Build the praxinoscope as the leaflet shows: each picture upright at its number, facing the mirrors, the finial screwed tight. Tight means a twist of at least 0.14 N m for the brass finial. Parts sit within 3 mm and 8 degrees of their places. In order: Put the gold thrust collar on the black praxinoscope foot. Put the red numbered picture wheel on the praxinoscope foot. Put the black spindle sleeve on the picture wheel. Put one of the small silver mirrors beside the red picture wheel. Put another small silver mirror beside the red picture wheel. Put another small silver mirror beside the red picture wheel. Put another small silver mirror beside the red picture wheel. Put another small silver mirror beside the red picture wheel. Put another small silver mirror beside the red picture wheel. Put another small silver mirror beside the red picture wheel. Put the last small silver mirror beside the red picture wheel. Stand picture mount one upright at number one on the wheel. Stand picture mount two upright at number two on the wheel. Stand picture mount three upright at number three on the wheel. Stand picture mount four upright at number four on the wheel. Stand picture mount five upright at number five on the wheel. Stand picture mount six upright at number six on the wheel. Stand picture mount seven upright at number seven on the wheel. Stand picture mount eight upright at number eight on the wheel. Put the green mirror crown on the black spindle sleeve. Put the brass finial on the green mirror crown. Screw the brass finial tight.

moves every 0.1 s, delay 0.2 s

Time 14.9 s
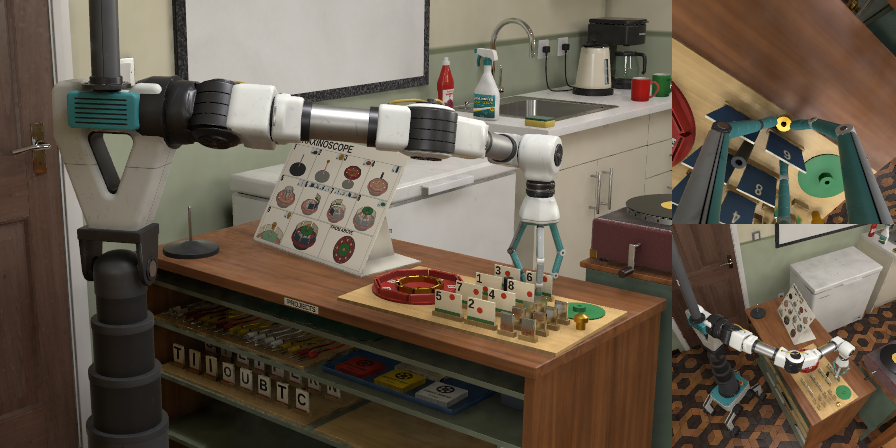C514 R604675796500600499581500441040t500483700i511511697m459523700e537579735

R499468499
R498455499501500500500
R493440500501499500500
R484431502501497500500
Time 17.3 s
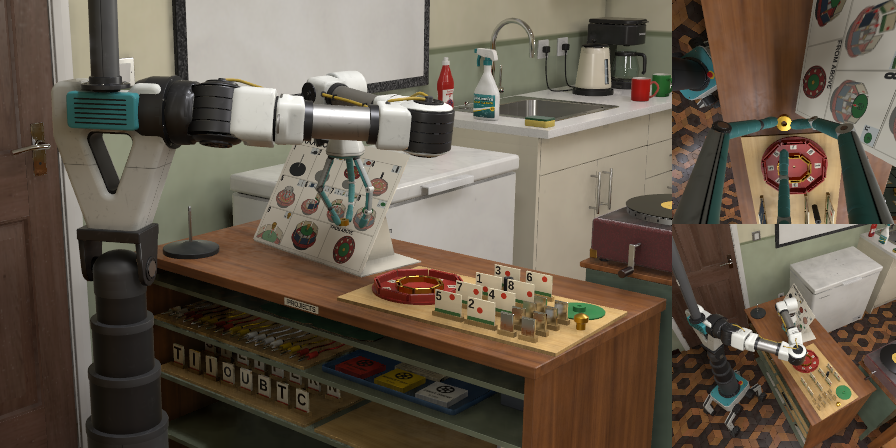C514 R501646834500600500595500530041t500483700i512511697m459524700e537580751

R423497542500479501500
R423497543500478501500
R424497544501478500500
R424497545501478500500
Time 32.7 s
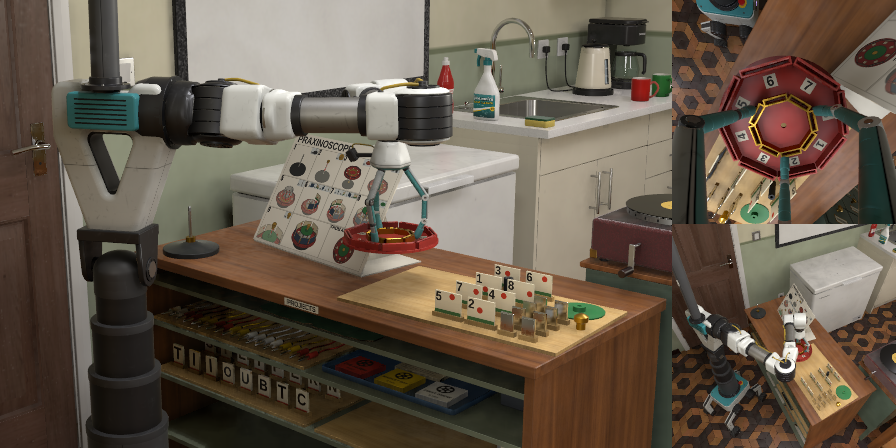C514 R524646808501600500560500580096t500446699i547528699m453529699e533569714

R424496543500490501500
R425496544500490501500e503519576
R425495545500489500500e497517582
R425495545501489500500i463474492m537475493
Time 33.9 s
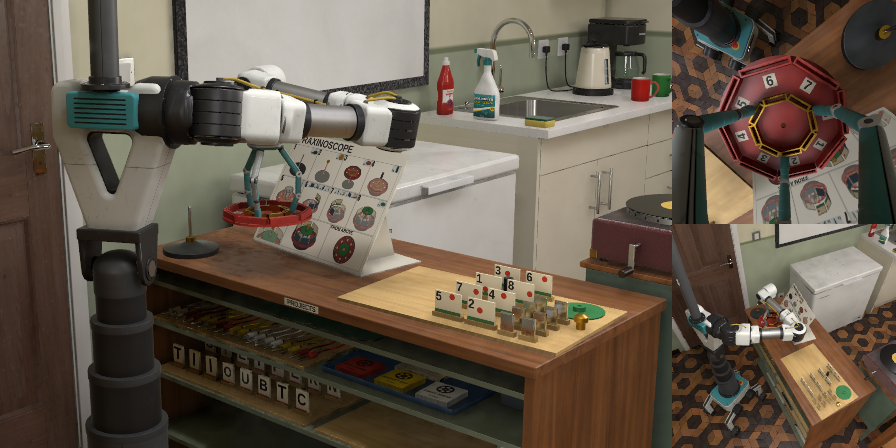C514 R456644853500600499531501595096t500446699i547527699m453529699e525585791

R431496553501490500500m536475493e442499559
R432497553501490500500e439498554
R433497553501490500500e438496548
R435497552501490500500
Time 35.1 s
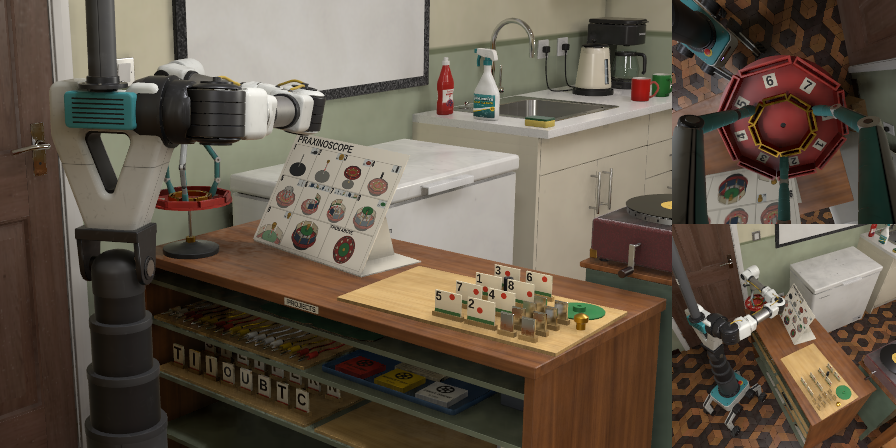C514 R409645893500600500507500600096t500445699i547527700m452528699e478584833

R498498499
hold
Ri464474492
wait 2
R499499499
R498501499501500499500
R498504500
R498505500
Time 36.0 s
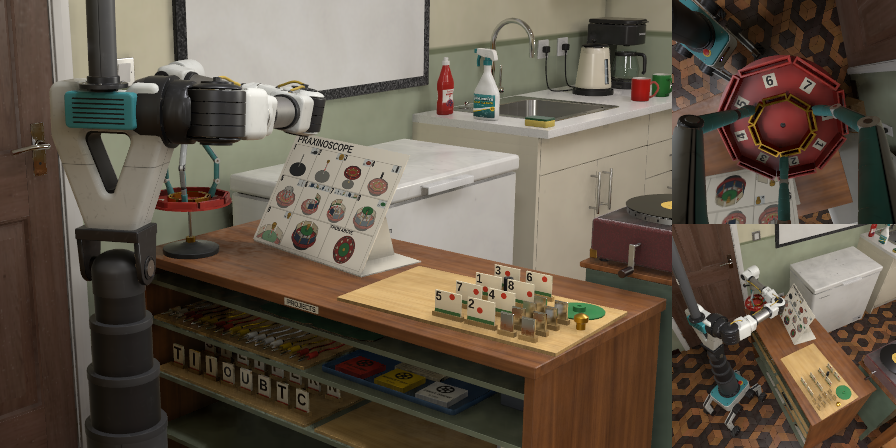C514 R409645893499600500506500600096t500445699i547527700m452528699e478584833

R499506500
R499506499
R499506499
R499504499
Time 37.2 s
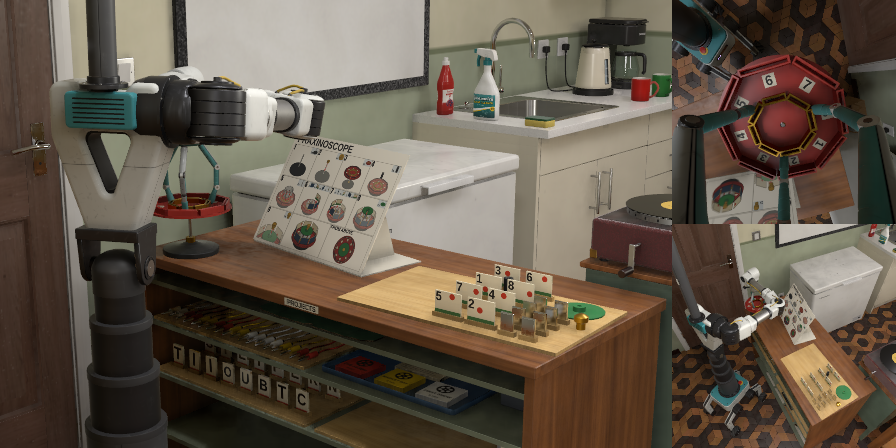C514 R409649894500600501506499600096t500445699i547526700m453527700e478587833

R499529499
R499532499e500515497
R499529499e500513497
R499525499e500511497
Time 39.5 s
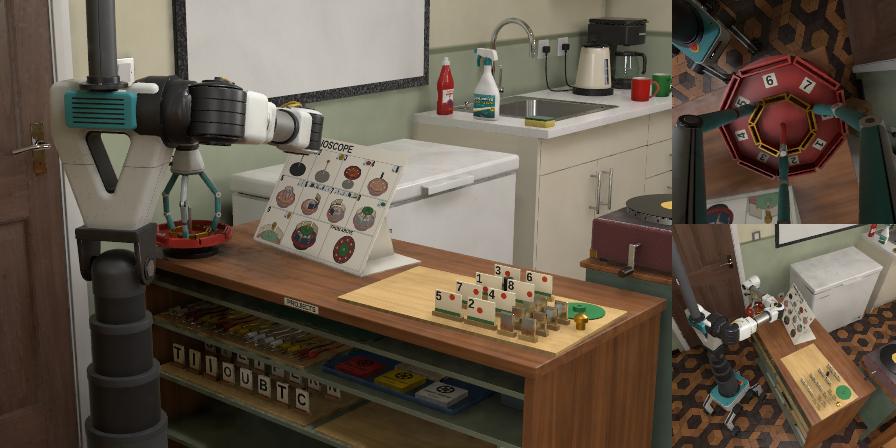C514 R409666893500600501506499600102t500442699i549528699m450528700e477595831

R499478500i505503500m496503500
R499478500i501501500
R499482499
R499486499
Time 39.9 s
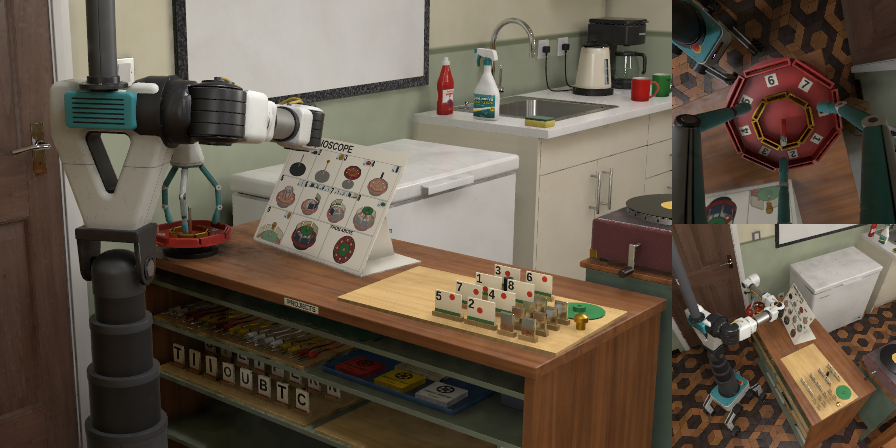C514 R409661893500600501506499600114t500437699i555531699m445532700e478593832

R499491499
R499494499
hold
hold
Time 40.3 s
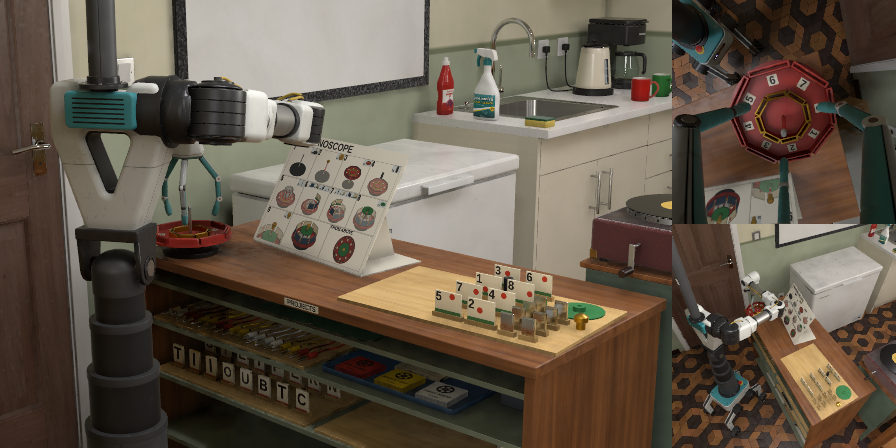C514 R409657893500600501506499600114t500437699i555531699m445532700e478590832

hold
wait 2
R499492500t500507501i495497500m504498500
R499484499t500512501i490495500m509495500
R503471497500502500500t500512500i489494500m510494500
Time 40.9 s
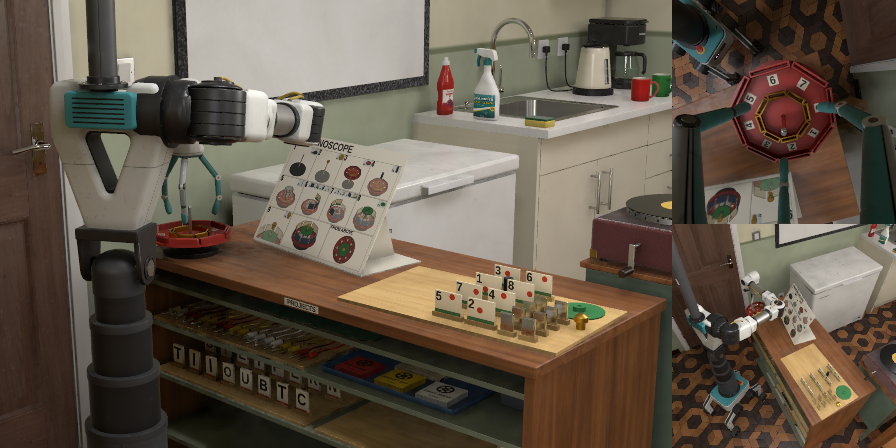C514 R409656893500600501506499600114t500437699i555531699m445532700e478590832

R509464491500504500500t500511500i489494500m510494500e512482498
R527468479499511500500t500512500i490494500m510494500e531486488
R545479466499518500500t500512500i490494500m510494500e550493476
R560490456499524500500t500512500i490494500m510494500
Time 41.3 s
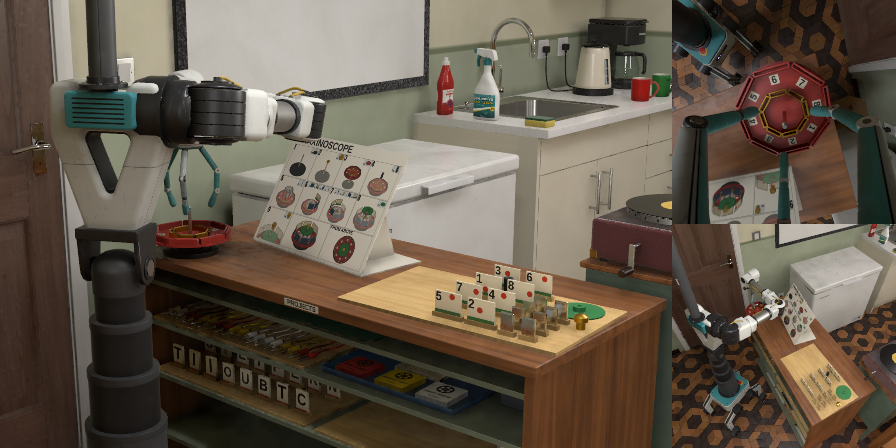C514 R410649893500600501508499600087t500451700i543525699m456525700e479587832

R566497451499526500500t500512500i490494500m511494500
R568500449499527500500t500512500i490494500m511494500
R568500450499528500500t500506500i491495500m510494500
R568501450499528500500t500503500i496498500m505497500
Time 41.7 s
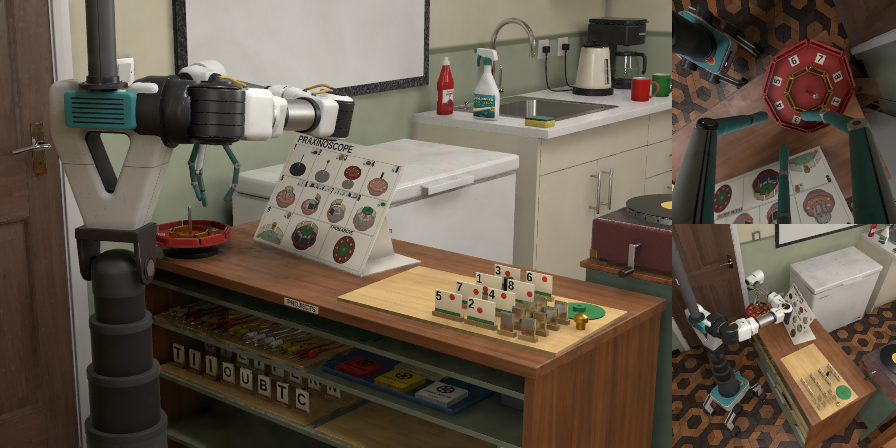C514 R426644881500600501529499596055t500468700i530517700m469518700e496586823

R569501451499528500500t500503499i497499499m503498499e556498437
R569501452499527499500t500501500i499499500m501500500
R570501452499527499500m501500500
R570501453499527499500
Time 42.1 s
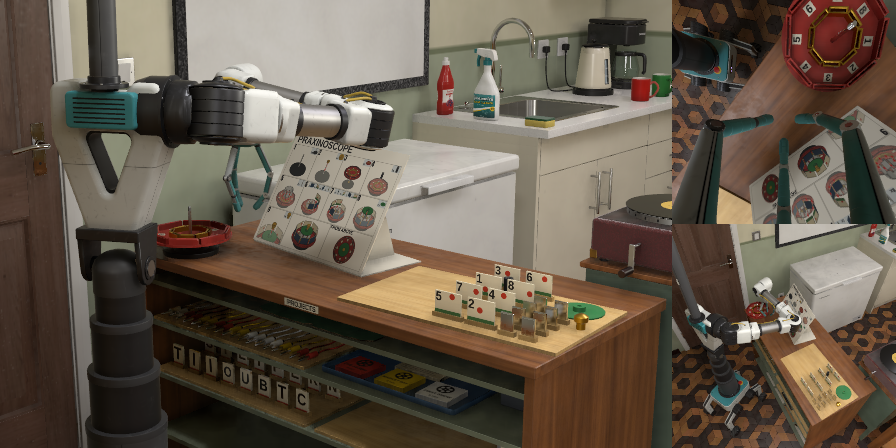C514 R448645865499600501556500583037t500476700i522513699m478512700e516587804

R570502454499528500500
R570502454499528500500
R571502454499528500500
R571501455500527499500
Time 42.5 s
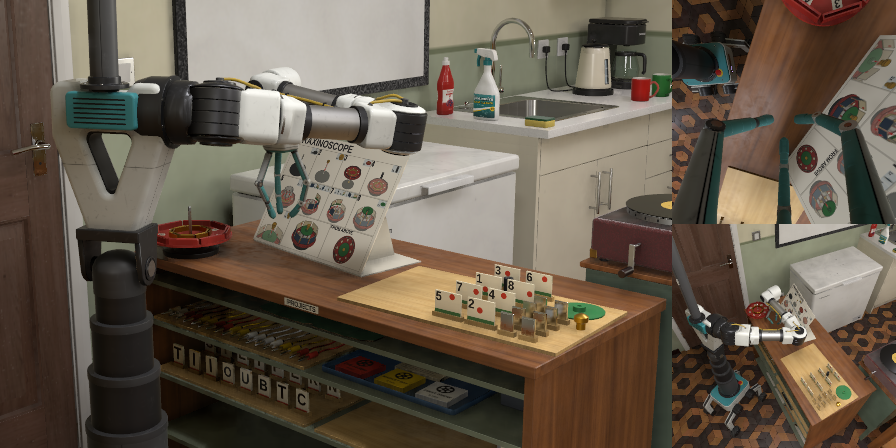C514 R470646850500600501578500562036t500475700i521512699m479512699e530585781

R572502456500527499500
R572502457500527499500
R573502457499528500500
R573502458500528500500
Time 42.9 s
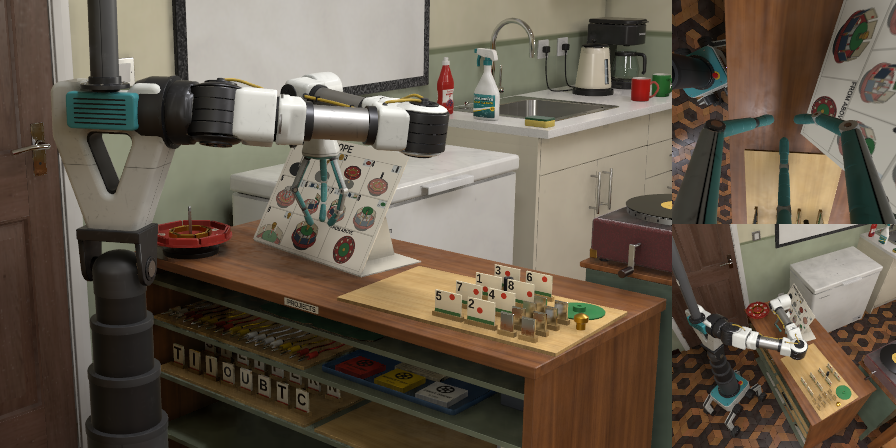C514 R493647835500600501593500536036t500475700i521512699m479512699e537581755

R573502459500528500500
R574502459500527499500
R574503460500527499500
R575503461500528499500
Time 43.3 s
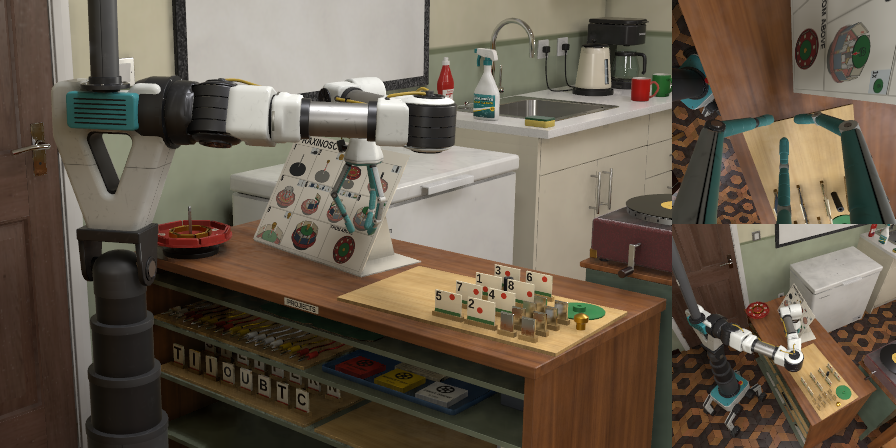C514 R516648822499600500600501506036t500475700i521512699m479512699e537575732

R575503461499528499500e491488464
R576503461500528499500e491491470
R576503462500527499500e493495478
R576503462500527499500
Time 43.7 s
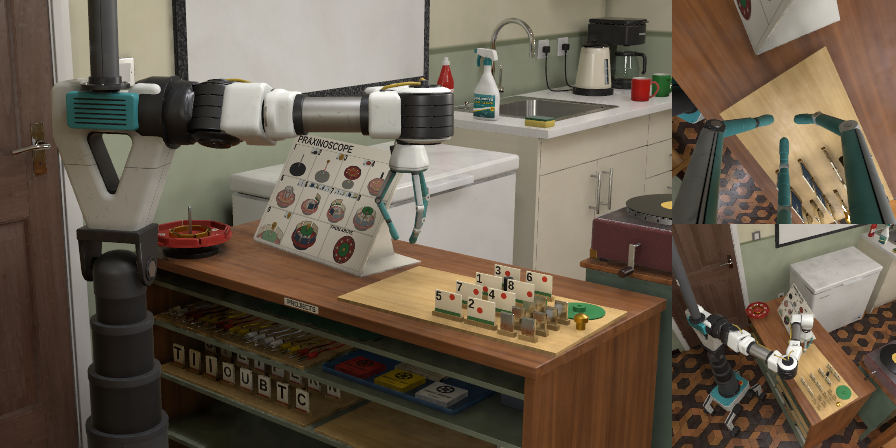C514 R540650809499600500597501476036t500475700i521512699m479512699e534569717

R575503463500527499500
R575503464500527499500
R572505466500526499500
R560512472500522499500
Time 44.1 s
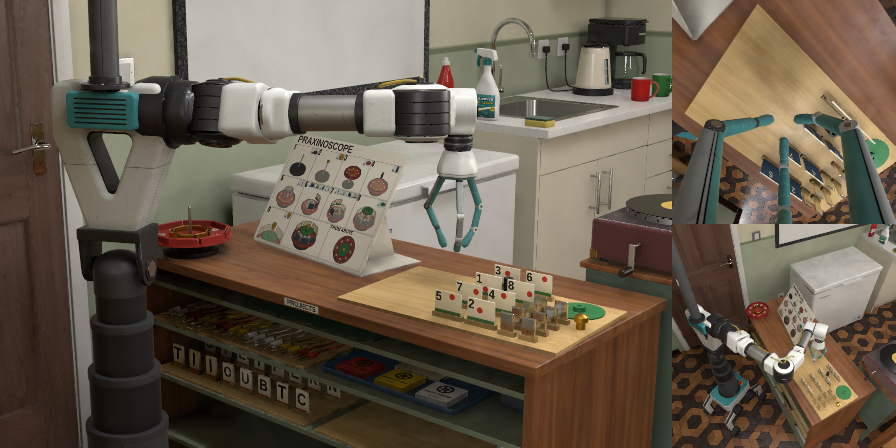C514 R564651797499600500586501448036t500475700i521512699m479512699e532567711

R545518479500516499500
R527520487500510499500
R513516493
R504510497
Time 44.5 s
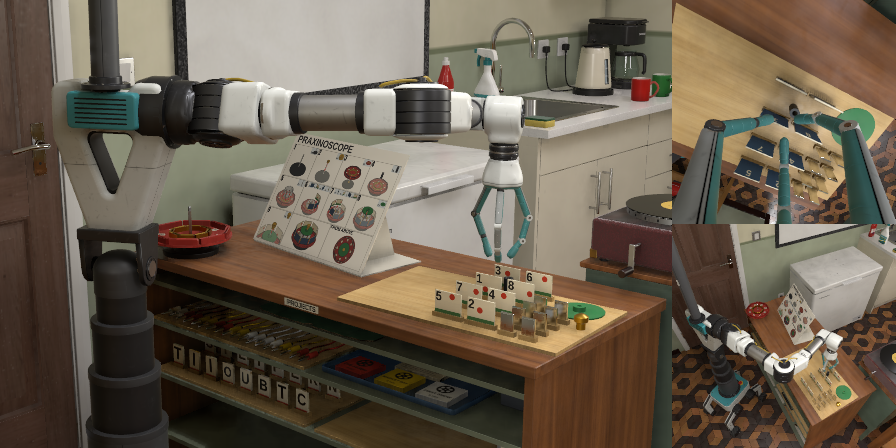C514 R584655788499600500570501429036t500475700i521512699m479512699e532567712

R500505499
hold
hold
hold
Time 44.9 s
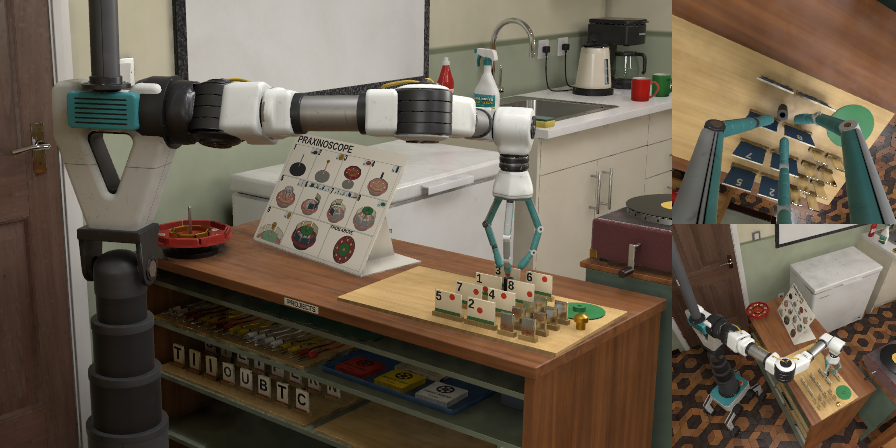C514 R588659786500600500567500426036t500475700i521512699m479512699e532568713

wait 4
R498497499
hold
hold
R498498500
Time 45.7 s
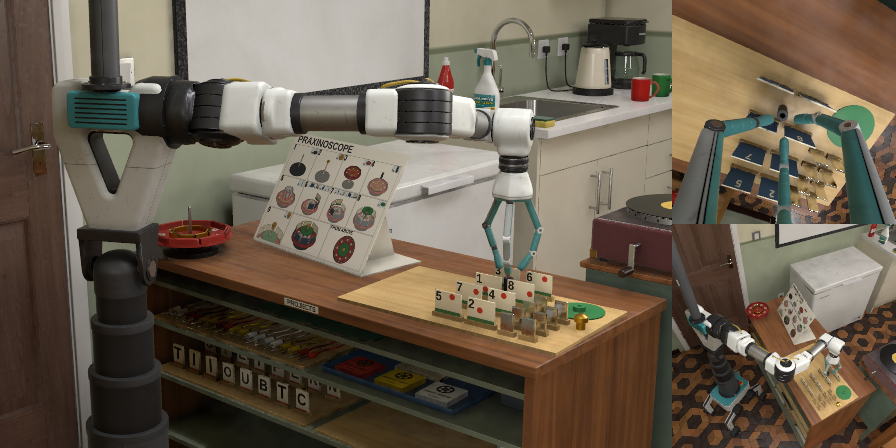C514 R588660786500600500567500426036t500475700i521512699m479512699e532568713

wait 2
Rm488507501
hold
Rm488507500
Rm490506499
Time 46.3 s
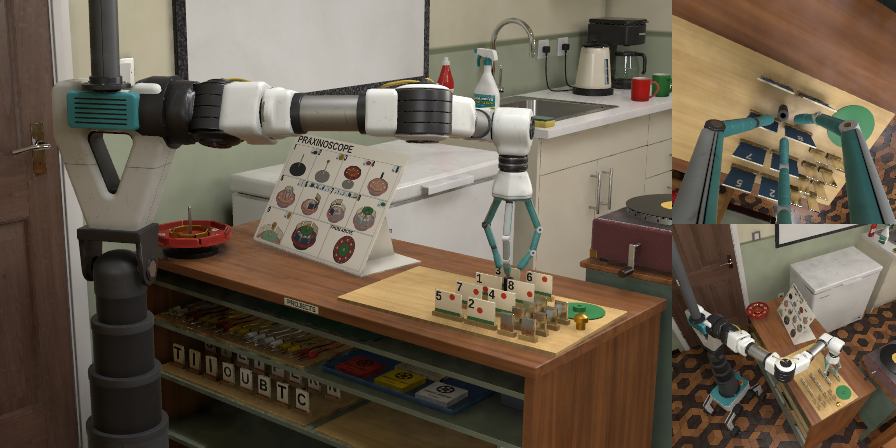C514 R588659786500600500567500426038t500475700i521512699m476514700e532567713

hold
hold
hold
Rm499500500
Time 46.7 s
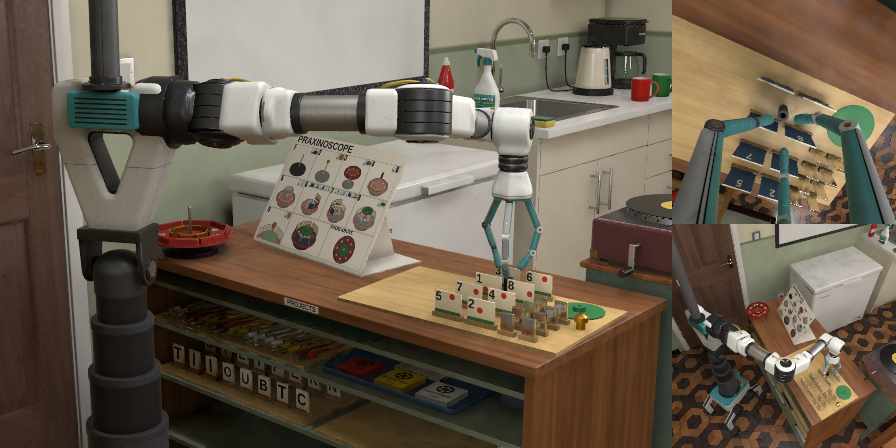C514 R588659786500600500567500426050t500475700i521512699m461523700e532567713

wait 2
R499503499
R498509500500499500500
R498517500
R498523501500498500500
R498520501
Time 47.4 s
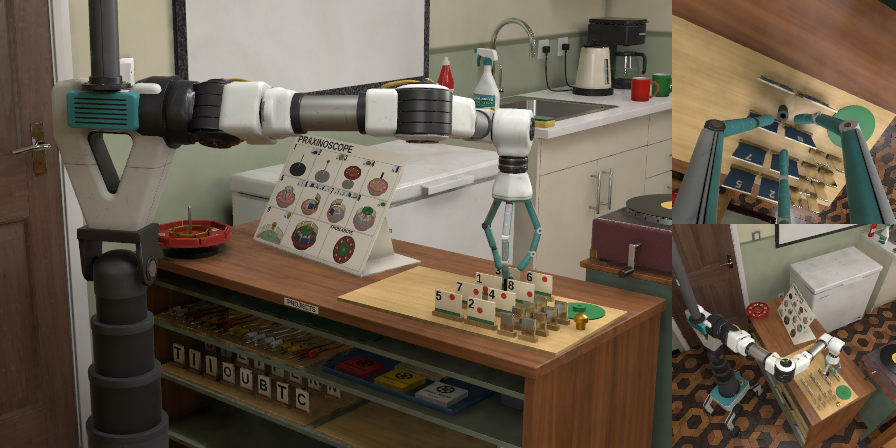C514 R588660786500600500567500426051t500475700i521512699m459523699e532568713

R498514501
R498507500
R498503499
hold
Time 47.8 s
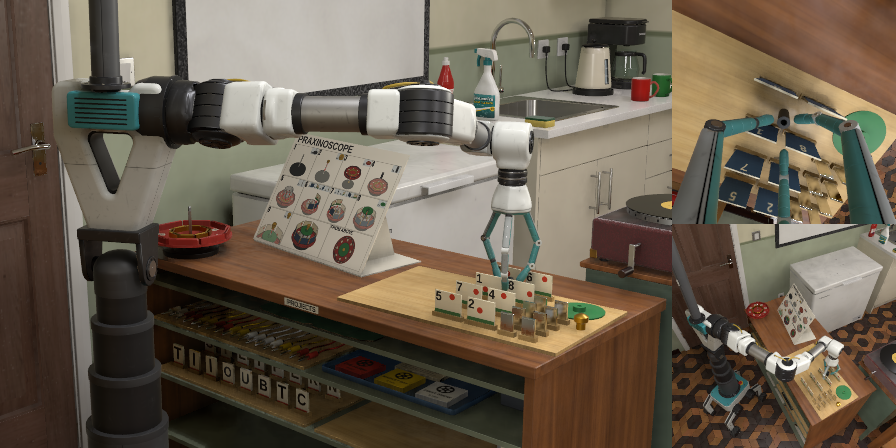C514 R588667787500600500568500427051t500475700i521512699m459523699e533569715

hold
hold
hold
hold
Rt500512499i485492496
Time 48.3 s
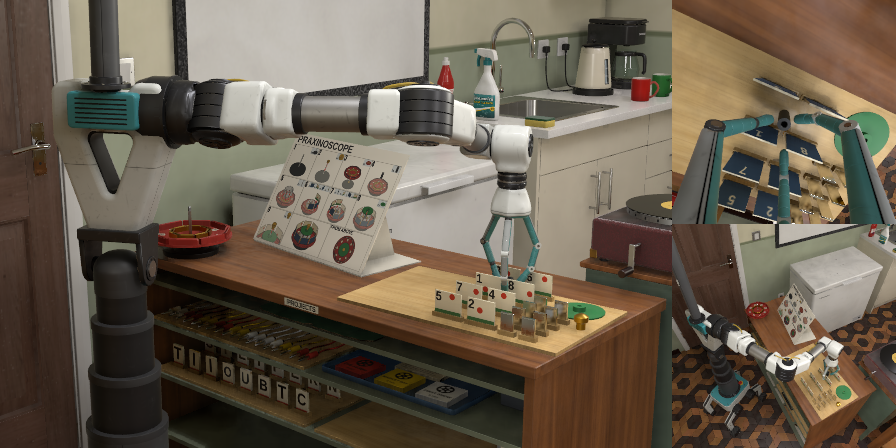C514 R587668787500600500568500427051t500475700i521512699m459523699e533569715

hold
Rt500512499i486492496
Rt500513497i487490494
Rt500513497i488488494
Ri491487495
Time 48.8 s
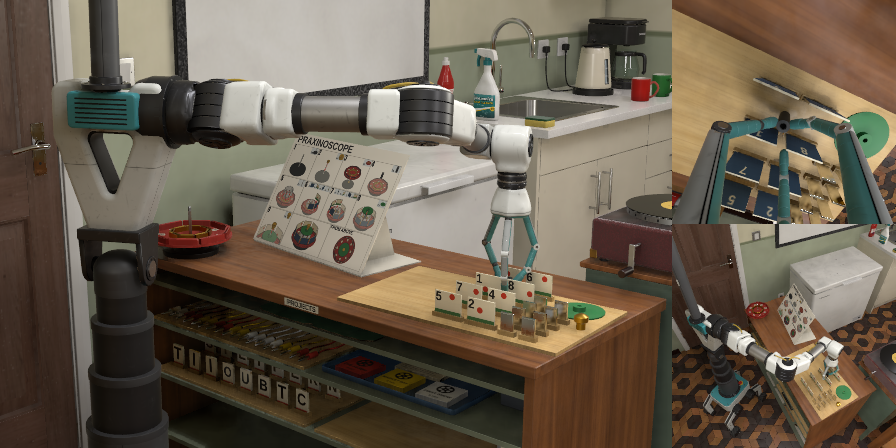C514 R587668787500600500568500427038t500484700i510509697m459523699e533569715

Ri495485496
Ri497485497
hold
hold
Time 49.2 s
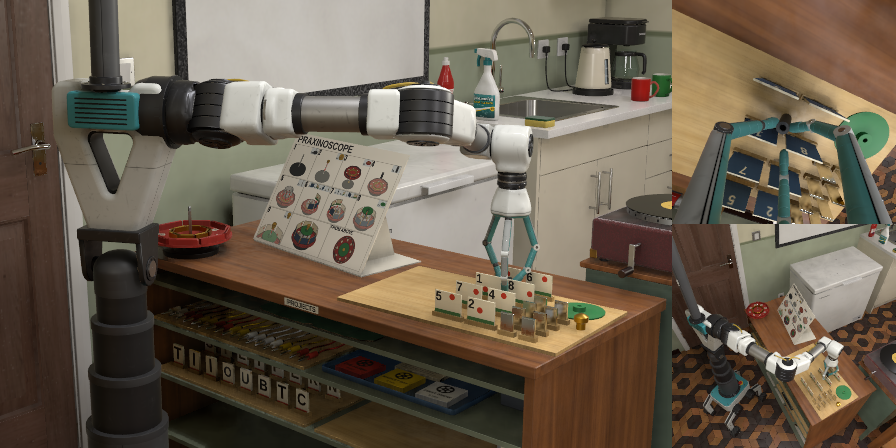C514 R587668787500600500568500427036t500485700i506511696m459523699e533569715

R498492499500499500500
R498484499
R499469499
R498455500
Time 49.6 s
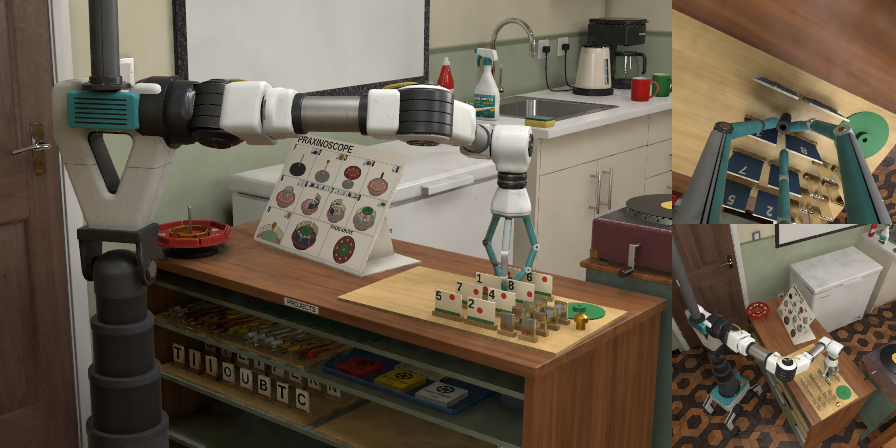C514 R587668787500600500568500427037t500485700i507510697m459523699e533569715

R493439503500499500500e498500493
R484431506500496500500e497499492
R465441514500490500500
R445459523499483500500
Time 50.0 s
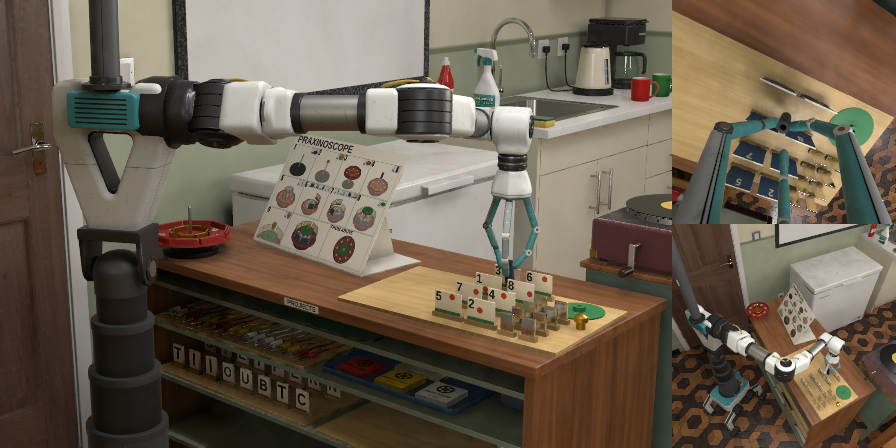C514 R587656787500600500569500428037t500485700i508510697m459523699e532567713

R430478531499479500500
R423488535499476500500
R421493537500476501500
R420496537500475501500
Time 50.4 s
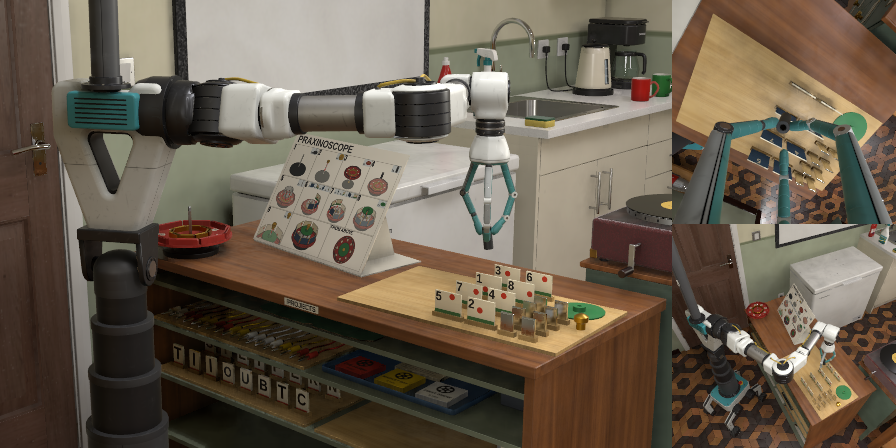C514 R574641793500600500579500438037t500485700i508510697m459523699e531566711

R420497538500475501500
R420497539500475501500
R420497539500475501500
R420496540500475501500
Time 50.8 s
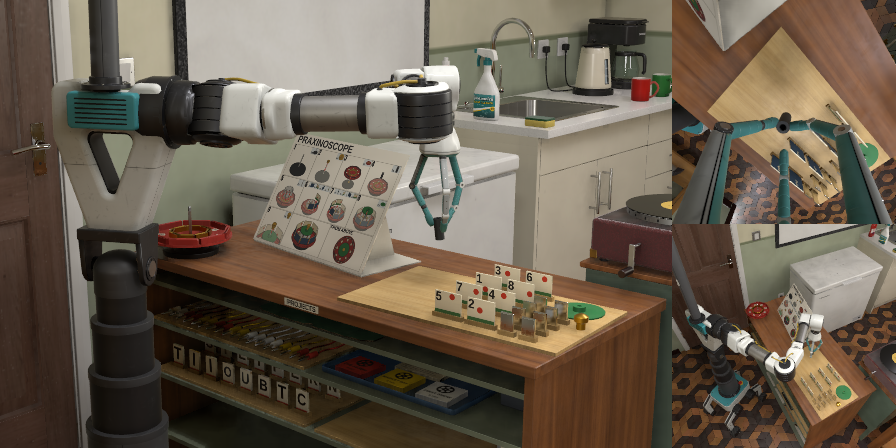C514 R549640806501600500592499461037t500485700i508510697m459523699e533568715

R421497540500475501500
R421496541500475501500
R421497541500476501500e504516563
R422497542500476500500
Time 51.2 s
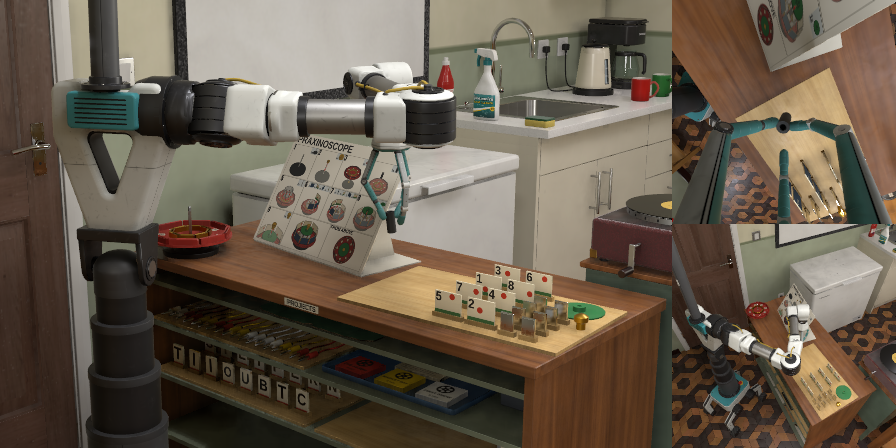C514 R525639819500600500599500488037t500485700i508510697m459523699e536572729

R422497542500475500500
R422497543501475500500
R423497544501475501500
R423497544501475501500e479512577
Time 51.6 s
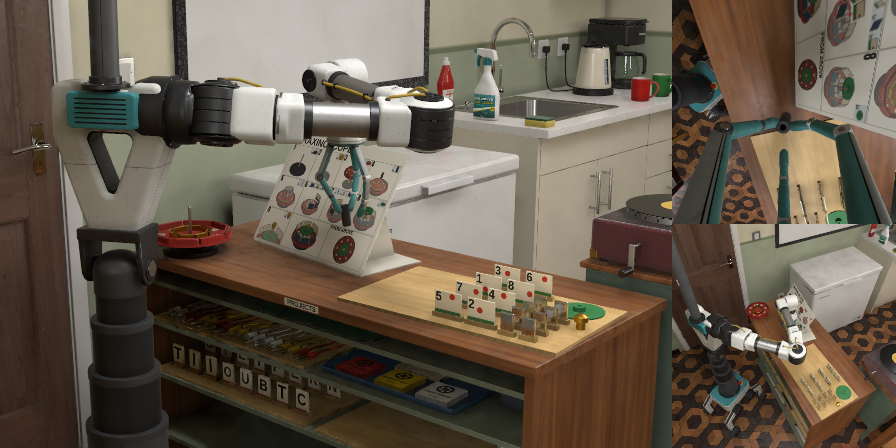C514 R501639833500600499599500515037t500485700i508510697m459523699e537578751

R424497545500475501500
R424497545500475500500
R424497546501475500500
R424497546501475500500e458496571
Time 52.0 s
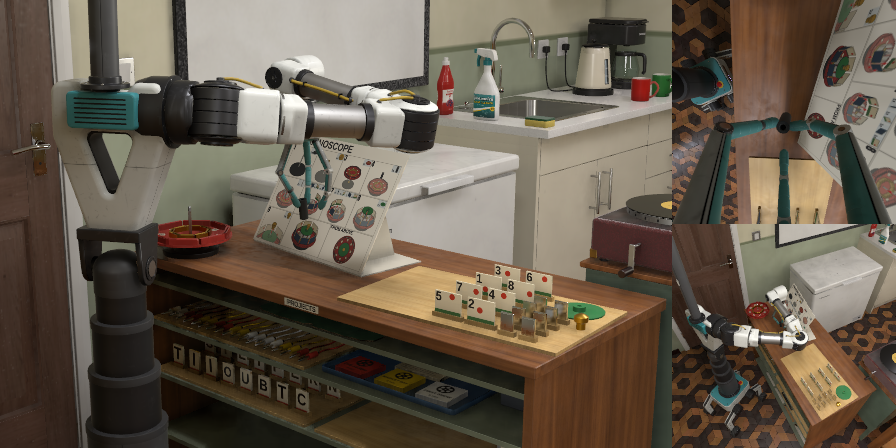C514 R477638848500600500591500541037t500485700i508510697m459523699e532582777

R424498546501475500500e454489567
R425497547501476500500e449487564
R425498547501476500500e444492560
R426498548501476501500
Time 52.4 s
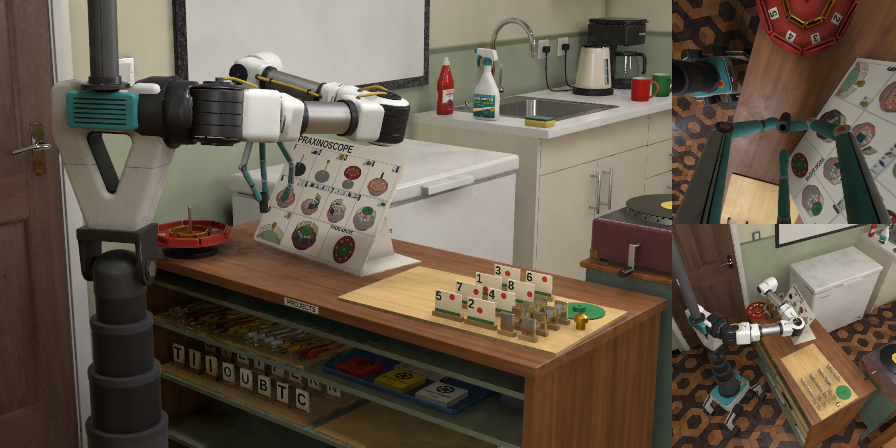C514 R454638863500600499577500564037t500485700i508510697m459523699e519582801

R427498548501475501500
R430498546501476501500
R438498541501479500500
R448499534501483500500
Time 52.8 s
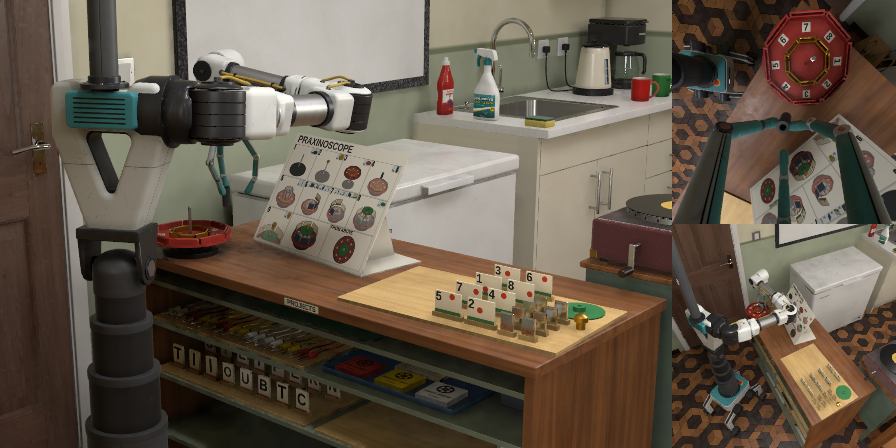C514 R431638879500600499557501582037t500485700i508510697m459523699e500580821

R464501523501488500500
R477503514501492500500
R488504506
hold
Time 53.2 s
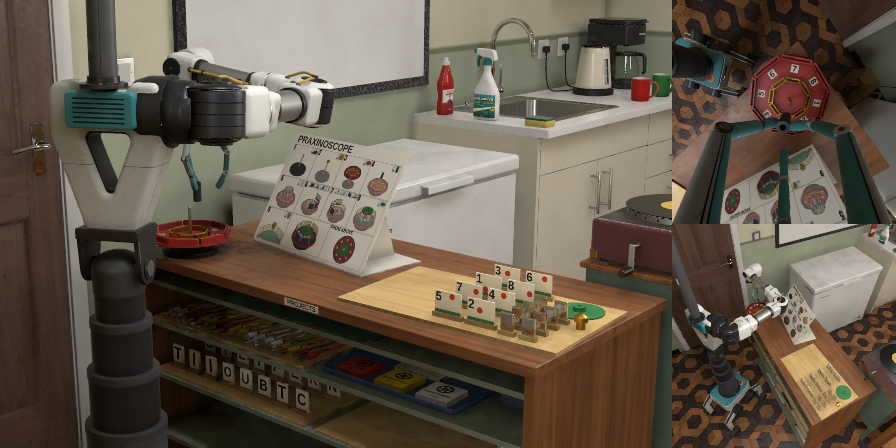C514 R414638891500600499539501592037t500485700i508510697m459523699e482579832

R497501501
R498500500501500500500
hold
hold
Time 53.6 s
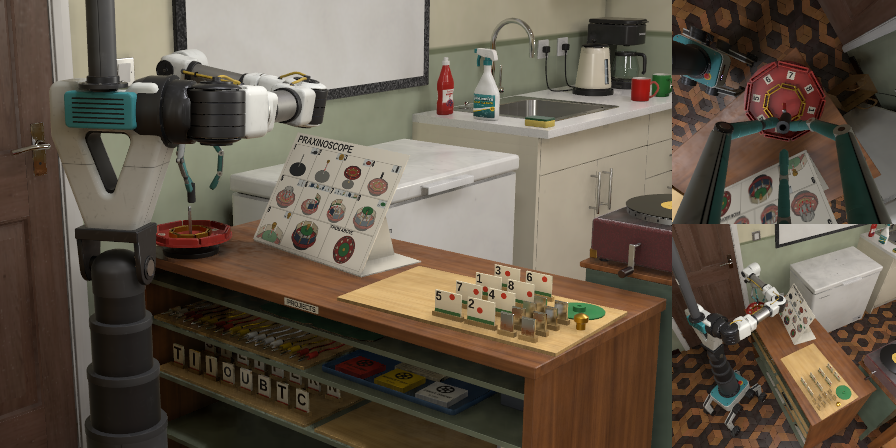C514 R411639893500600500535500593037t500485700i508510697m459523699e480580833

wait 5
R499499499
hold
hold
R498500499497500499500
R496501500492500499500
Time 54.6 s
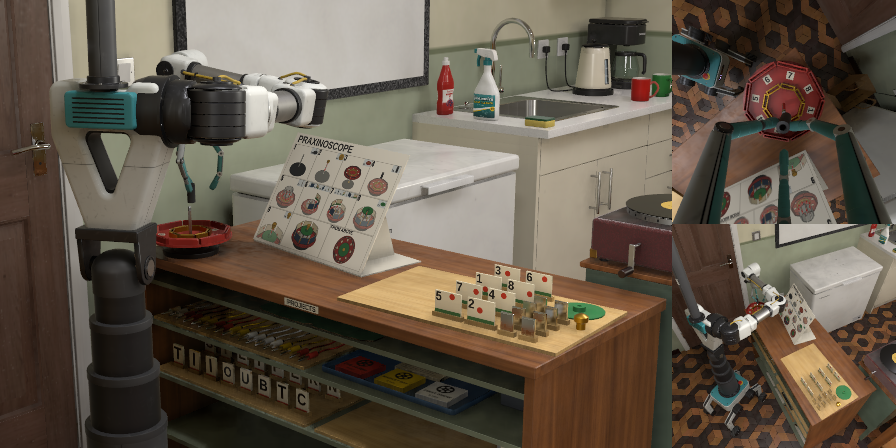C514 R411639893500600500536500593037t500485700i508510697m459523699e480580833

R493502501488500498500
R493503501490500499500
R495504501494500499500
R498505499
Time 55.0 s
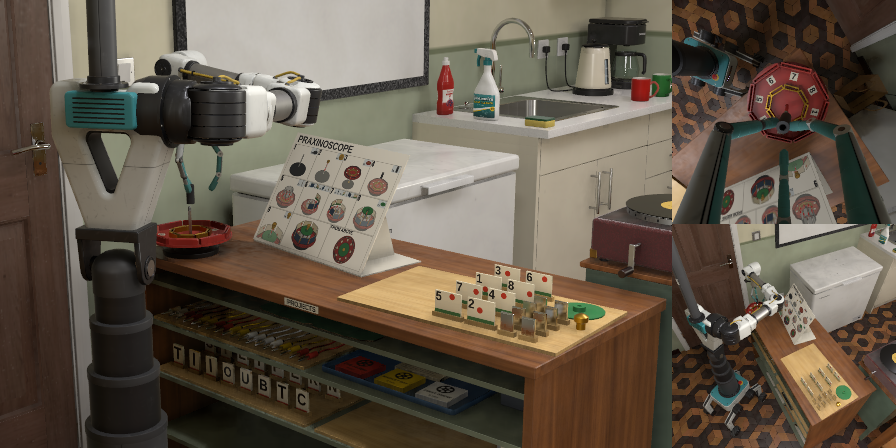C514 R411640893501600492536507593037t500485700i508510697m459523699e476580834

R499506499
R499507499
R499506499e500501500
R499504499
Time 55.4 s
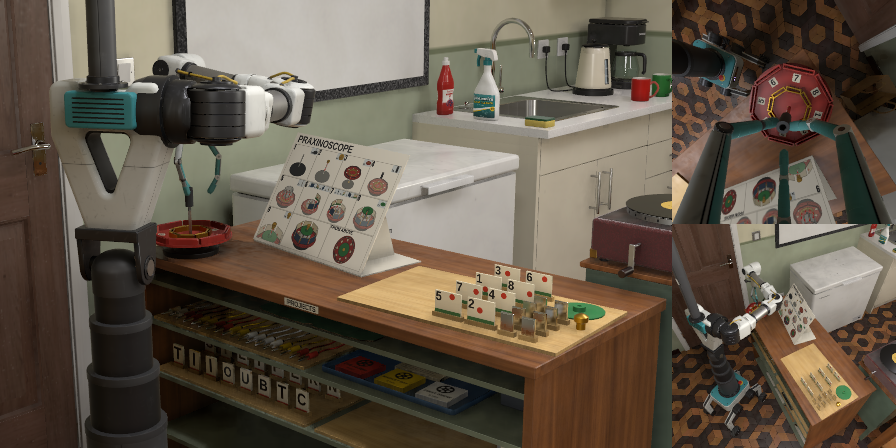C514 R410642893501599488536511593037t500485700i508510697m459523699e473580836

R499502499
hold
hold
hold
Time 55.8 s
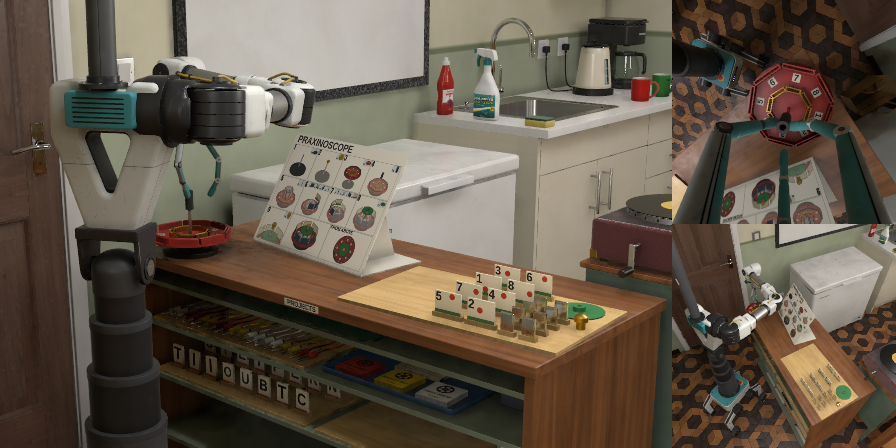C514 R410643893501599488536510593037t500485700i508510697m459523699e473580836

hold
R499503499
R499509499
R499517499
R498524499
R498529499
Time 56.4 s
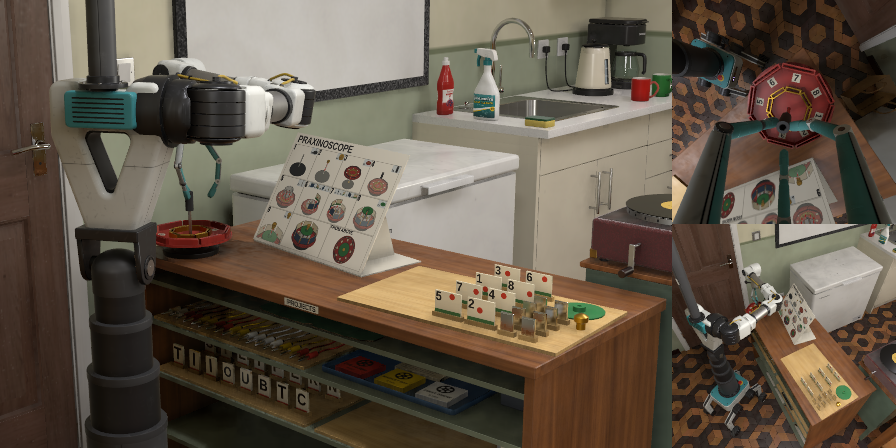C514 R410645893501599488536510593037t500485700i508510697m459523699e473581835

R498531499
R499528499
R499523499
R499516499
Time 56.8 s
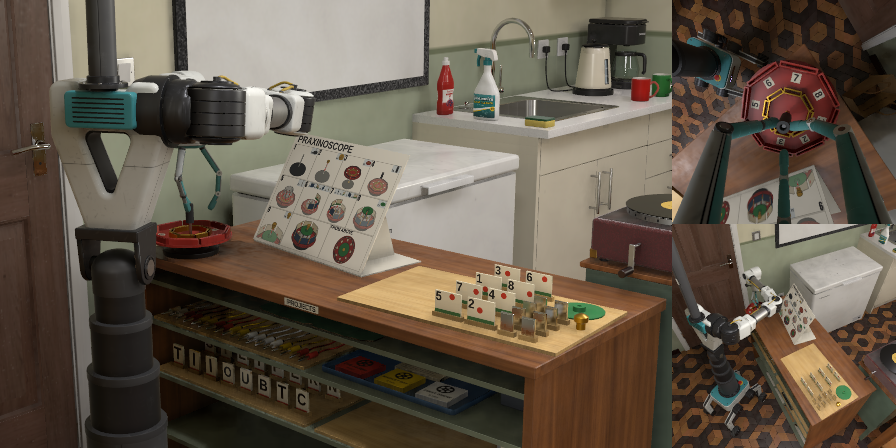C514 R410653893501599488536511593037t500485700i508510697m459523699e473586835

R499510499
hold
hold
hold
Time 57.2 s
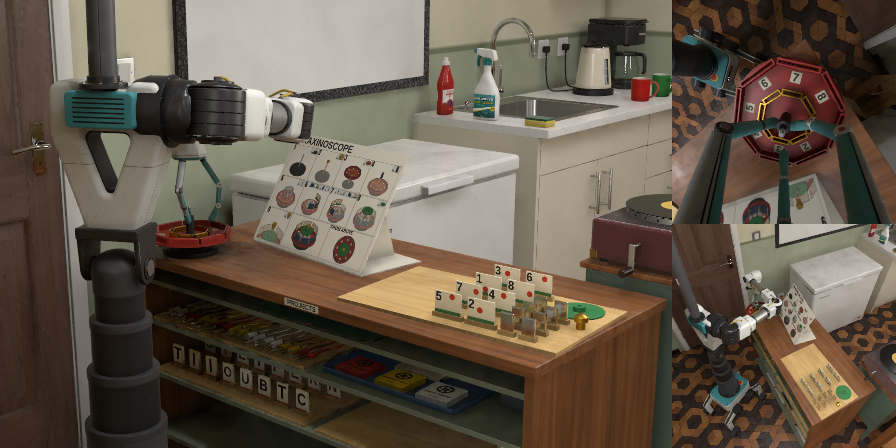C514 R410659893501599488536510593037t500485700i508510697m459523699e472589835

Rt500506498i497493498
R499499499t500499500i500500501
Ri501500500
R499498499m501500500
R499496499m502499500
R499493499m503498500
R499487499502500500500m504498500
R499478498504500501500m504498500e510487499
